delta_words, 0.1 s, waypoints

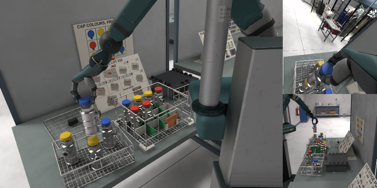R -227 360 663, -3 99 -11, -95 0 30, 37, tips 15 19 124, 24 72 126, 6 71 125. Base. Camera 1443, -3 46 89, 100 6 0

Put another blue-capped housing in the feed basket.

R right 36 up 1 away 38 cw 4 close 14t502522494i499488498m500493498 B500500500
